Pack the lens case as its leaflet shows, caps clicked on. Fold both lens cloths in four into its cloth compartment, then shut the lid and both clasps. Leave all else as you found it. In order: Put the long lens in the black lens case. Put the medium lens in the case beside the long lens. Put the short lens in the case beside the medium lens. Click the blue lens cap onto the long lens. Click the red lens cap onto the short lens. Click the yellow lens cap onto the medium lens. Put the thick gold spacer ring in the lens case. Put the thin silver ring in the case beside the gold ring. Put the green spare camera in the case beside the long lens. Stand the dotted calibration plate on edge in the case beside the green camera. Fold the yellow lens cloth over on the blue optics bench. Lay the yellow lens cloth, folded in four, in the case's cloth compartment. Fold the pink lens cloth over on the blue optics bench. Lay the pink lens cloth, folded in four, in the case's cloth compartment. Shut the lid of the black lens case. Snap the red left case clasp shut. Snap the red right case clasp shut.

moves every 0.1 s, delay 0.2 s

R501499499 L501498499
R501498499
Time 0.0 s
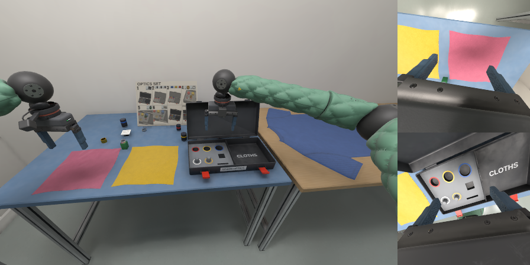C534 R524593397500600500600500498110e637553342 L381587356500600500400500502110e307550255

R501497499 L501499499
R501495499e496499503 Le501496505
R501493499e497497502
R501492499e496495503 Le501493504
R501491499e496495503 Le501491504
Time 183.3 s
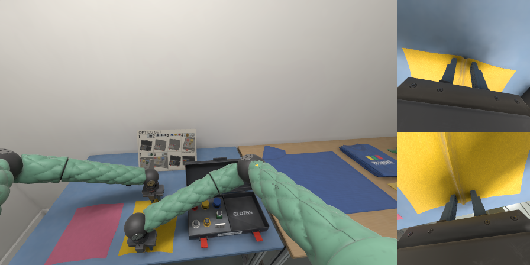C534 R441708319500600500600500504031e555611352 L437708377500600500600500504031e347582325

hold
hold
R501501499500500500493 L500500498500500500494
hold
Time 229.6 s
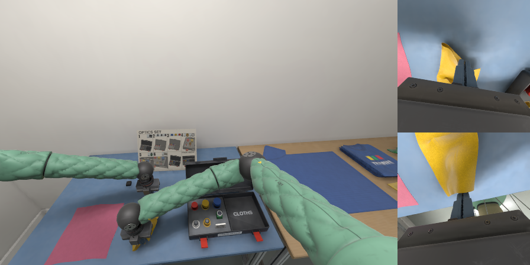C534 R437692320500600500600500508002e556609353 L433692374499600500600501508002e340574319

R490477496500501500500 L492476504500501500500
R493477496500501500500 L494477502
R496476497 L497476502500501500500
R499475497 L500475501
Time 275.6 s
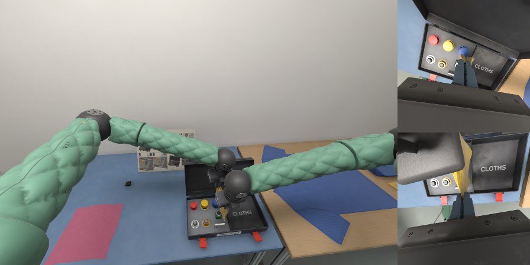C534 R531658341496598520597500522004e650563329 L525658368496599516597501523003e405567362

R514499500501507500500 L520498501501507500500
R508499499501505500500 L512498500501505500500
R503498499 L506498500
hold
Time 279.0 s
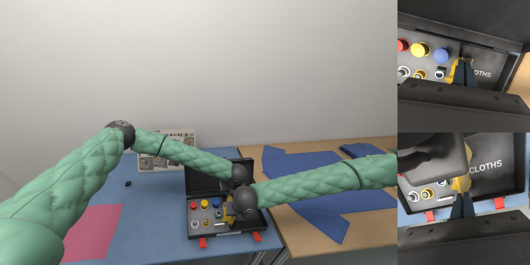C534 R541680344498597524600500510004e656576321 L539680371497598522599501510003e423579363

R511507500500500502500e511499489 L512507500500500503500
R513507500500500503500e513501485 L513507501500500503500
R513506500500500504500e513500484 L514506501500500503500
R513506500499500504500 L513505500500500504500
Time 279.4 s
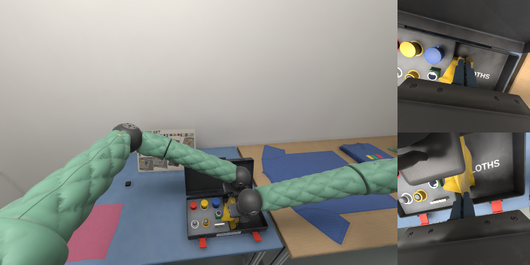C534 R546685344495597524600502510004e660576317 L543685371494598521599503510003e430583364

R511504500499500503500 L511504500500500504500
R509504500500500503500 L509505500500500503500
R506502500 L506503501501500502500
R503501499500500502500 L503501500
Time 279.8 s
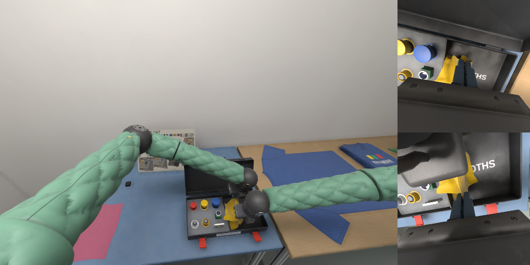C534 R551688345490597523599508509004e665576310 L549688372489597521599509510003e438584364

L501499499
L499499499500500500500
hold
hold
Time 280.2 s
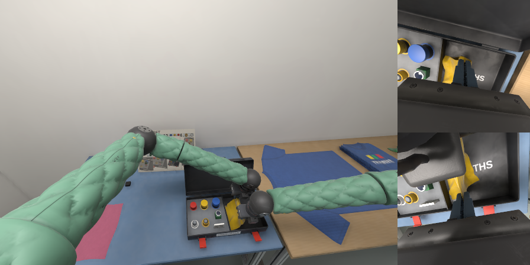C534 R553689345487596523599511509004e667576307 L551689372487597521599511510003e441585363

R500494499500500499500 L501494499500500499500
R502489499500500497500 L502488499500500498500
R503482499500500496500 L503482500501500497500
R504478499501500495500 L504478500501500496500
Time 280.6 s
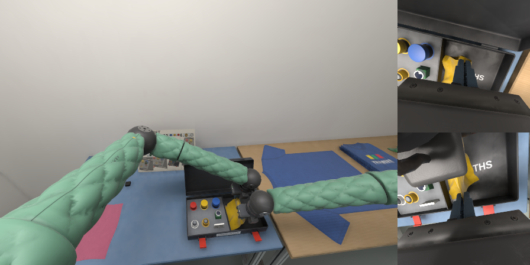C534 R554688345488597523599510509004e668576307 L551688372488597521599510510003e442585363

R506474499501500495500 L506474500501500495500
R508473499500500495500 L508473500501500495500e499490502
R513475500500500496500 L513475501501500496500e505490502
R518478501500500497500e510482488 L517478501500500497500
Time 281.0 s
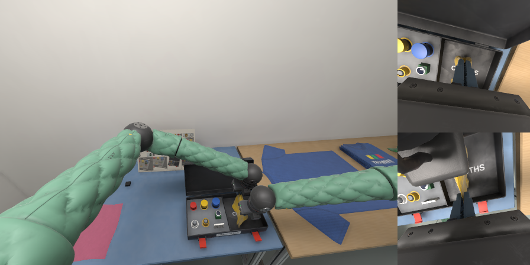C534 R556679345494597524599503510004e669572307 L554679372494597522599504510003e439582364

R522482500 L522482501
R524483501 L525483502
R525488501 L525488501
R525489502 L525489502
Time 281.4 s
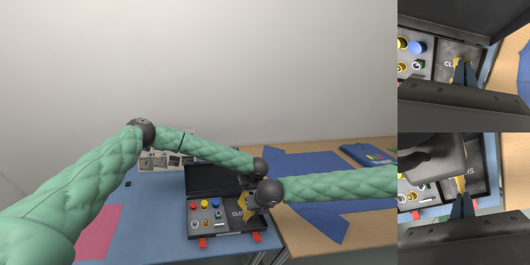C534 R564671346497597524600500510004e673565301 L562671373497598522599501510003e442577365

R526492502 L527492502
R527495502 L527495502
R527500501e511496477 L526499502
R526502501e508498480 L526502502
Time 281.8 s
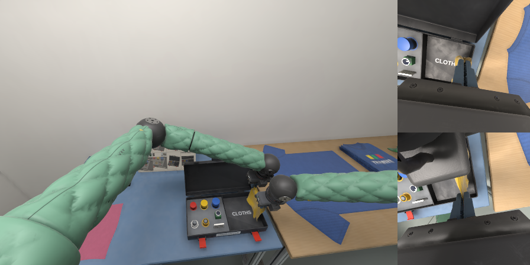C534 R575668347497597524600500510004e680562290 L573668374497598522599501510003e452577364

R523507501e507499484 L523507502
R518511501e504503490 L518512501
R512515500e502509494 L511516500
R507516499e501516495 L507517500
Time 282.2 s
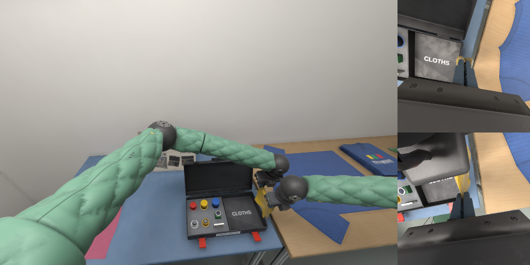C534 R585670348497597524600500510004e684561280 L583670376497598522599501510003e462579363

R503513499 L503512500
R502509499 L502508499
R500503499 L500503499
R499500498 L500500499
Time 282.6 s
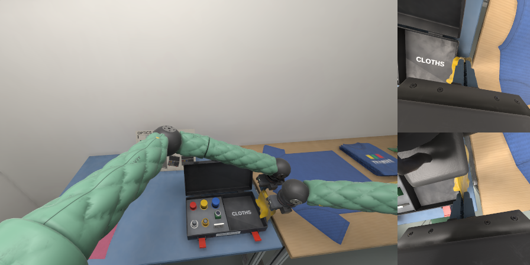C534 R588677349498597524600500510004e684565277 L586677376497598522599501510003e466583361

hold
hold
hold
hold
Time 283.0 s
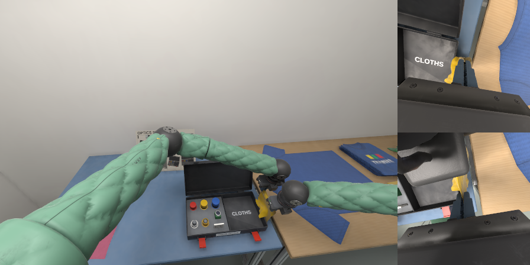C534 R588677349498597524600500510004e685565277 L586677376497598522599501510003e467584361

hold
R502497499 L501498500
R505496499 L504497500
R508496499 L508496500
R510496499 L511496500
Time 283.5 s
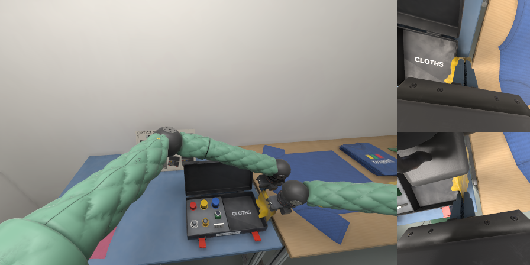C534 R589677349498597524600500510004e685565277 L586677376497598522599501510003e467584360

R512497500 L512497500
R512499500 L511498500
R509502500 L508501500
R505504499 L505504500
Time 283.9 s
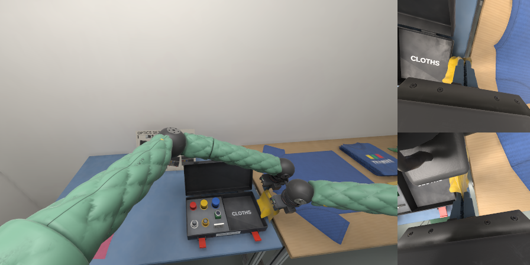C534 R593676349497597524600500510004e686564273 L591676377497598522599501510003e471584360

R500505499 L501505500e510504496
R498505499 L498505499
R497503499 L497503499
R497501498 L497502499
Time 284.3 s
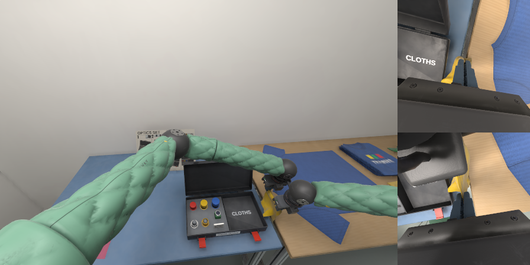C534 R596678350498597524600500510004e687565271 L593678377497598522599501510003e474585359

R498500498
L499499499
hold
hold
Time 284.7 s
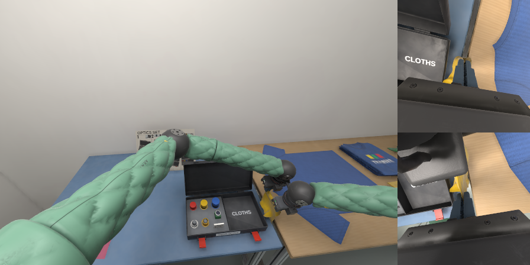C534 R595680349498597524600500510004e686565272 L593680377497598522599501510003e474585359

hold
hold
hold
hold
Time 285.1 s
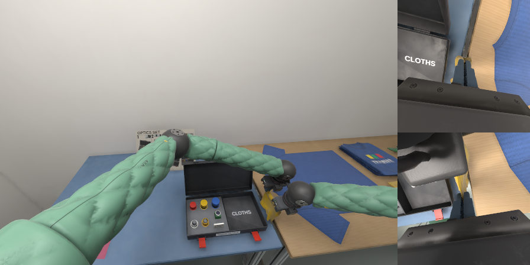C534 R595680349498597524600500510004e686565272 L593680377497598522599501510003e474585359

hold
hold
hold
hold
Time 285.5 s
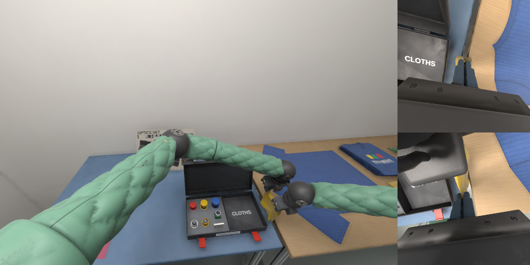C534 R595680349498597524600500510004e686565272 L593680377497598522599501510003e474585359

hold
hold
hold
R496499498 L496499499
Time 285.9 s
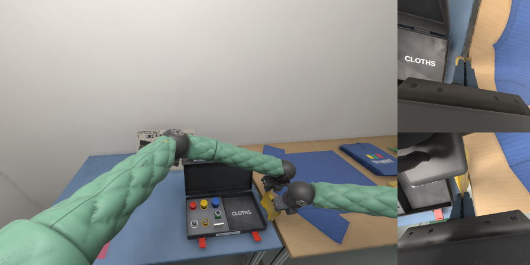C534 R595680349498597524600500510004e686565272 L593680377497598522599501510003e474585359

R492499498 L492500499
R488500498 L488500499501500500500
R485500498501500500500 L485500498
R483501498e493503517 L482501499
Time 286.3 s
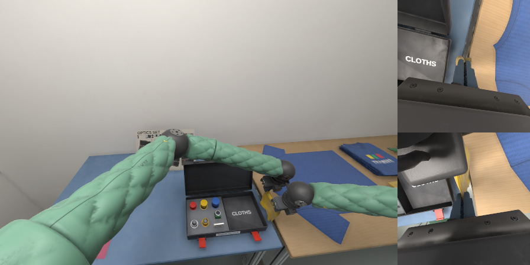C534 R594680349498597524600500510004e686566273 L592680377497598522599501510003e472585359

R481502498e492503520 L481502498501500500500
R481503498e491504521 L481503498
R481504497501500499500e491506520 L481504498501500500500
R482504497 L482505498
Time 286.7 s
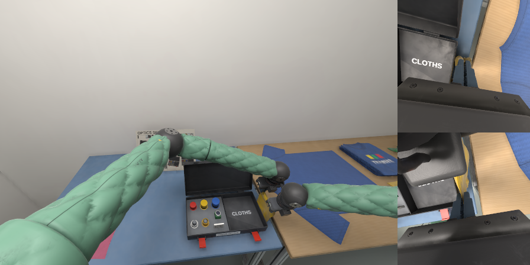C534 R588681349497597525600500510004e684567279 L586681376497597523599501510003e467585360

R482506497 L483506498
R483508497 L483508498500500499500
R483508497500500499500 L484508498501500498500
R484509497500500498500 L484510498501500498500
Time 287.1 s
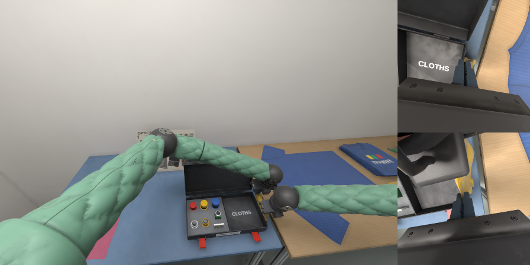C534 R581684348498597526600499509004e681570286 L579684376497597524599501510003e461586361

R484510497501500497500 L484510498500500498500
R485510497501500497500 L484511497500500497500
R485510497500500496500 L485511498501500496500
R485511497500500496500e484510524 L485511497501500496500
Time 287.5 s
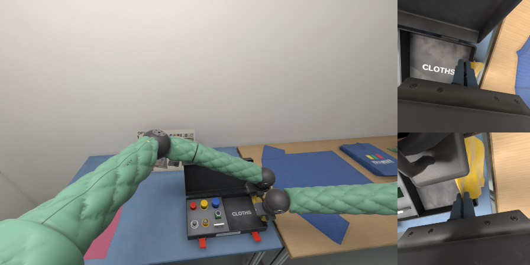C534 R575688348500597526600497509004e676574294 L572688375500597524599498510003e454589362

R485511497501500496500e483510524 L485511498501500496500
R485511497501500496500 L485511498500500496500
R485510497500500496500 L485511498500500496500
R485510497500500496500 L485510498501500496500
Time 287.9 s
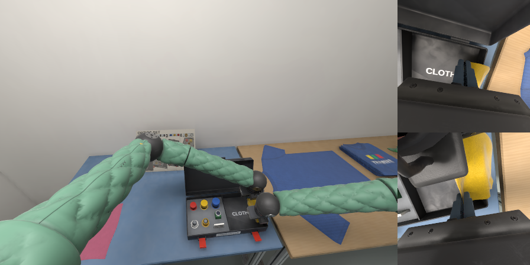C534 R569693347506596527599492509004e671578302 L567693374505597525599492510003e447592362

R485510497500500495500 L485510498501500495500e484508498
R484509497501500495500 L484509498501500495500
R483508497501500495500 L483509498501500495500
R483507497501500495500 L483508497501500495500
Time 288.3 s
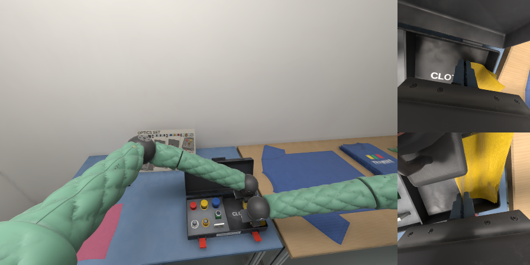C534 R564698346511596527599486509004e664583310 L561698374511596525599486510003e439595361

R483507497500500495500 L483507498501500495500
R485505497500500495500 L485505498500500495500
R487504497500500496500 L487504498500500496500
R490503498501500497500 L491503498501500497500
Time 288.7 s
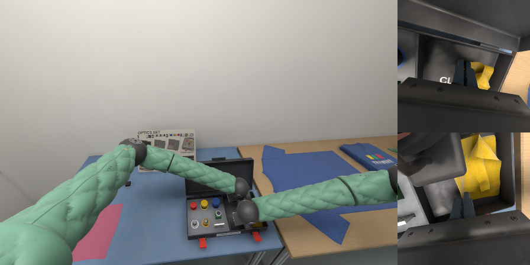C534 R557702346518594528597479509004e656588318 L555702373517595526597479510003e430598360

R493502498501500498500 L493502499501500498500
hold
hold
R499498499
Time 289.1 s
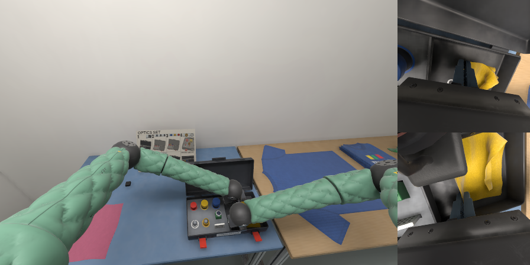C534 R554704345522593529596474509004e651591323 L551704373522594526596475510003e424600358

L499499499
hold
hold
hold
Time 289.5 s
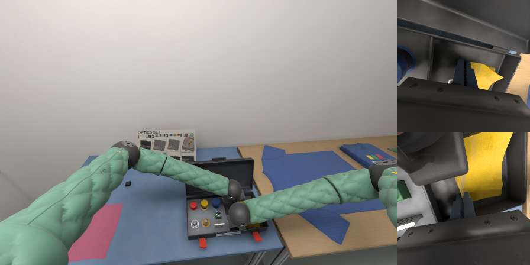C534 R553704345522593529596474509004e650591323 L551704373522594526596475510003e424600359

hold
R500499498500500500518 L499498499500500500519
hold
R499498499
hold
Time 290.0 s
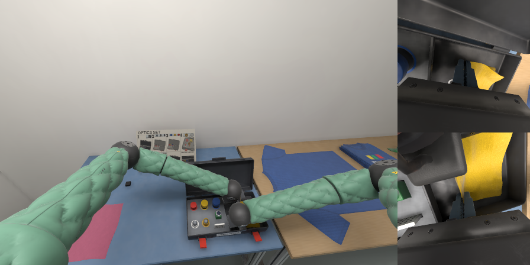C534 R553704345522593528596474509016e650591323 L551704373522594526596475510003e424600358

L499499499500500500497
R499499499 L499499499500500500490
L500499499500500500490
hold
